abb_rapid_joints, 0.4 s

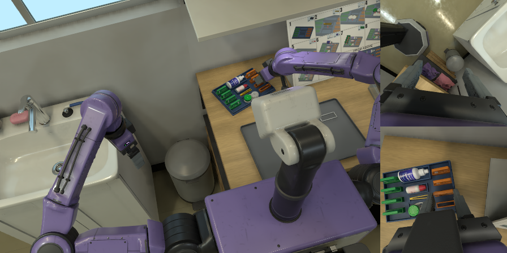R joints 116 39 49 89 -74 -45 43, 664 -201 860, 51 17 -84, 31 -95 0, 44. L joints 160 79 58 120 8 -157 52, 341 340 1081, 0 0 -100, 86 50 0, 93. Torso joints 645. Base. Camera -155 168 1827, 58 -2 -82, -23 -96 -14
T_ROB_R: MoveAbsJ [116.4,38.7,48.9,89.1,-74.0,-44.7,43.4], vmax, fine, tool0;
T_ROB_R: g_MoveTo 44.2;
T_ROB_L: MoveAbsJ [160.3,79.4,58.3,120.0,7.7,-156.6,51.9], vmax, fine, tool0;
T_ROB_L: g_MoveTo 92.8;
Set_torso [645.4];
Set_base [0.0,0.0,0.0];

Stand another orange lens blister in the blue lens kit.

T_ROB_R: MoveAbsJ [116.1,38.6,48.6,89.2,-74.7,-43.9,43.7], vmax, fine, tool0;
T_ROB_R: g_MoveTo 40.4;
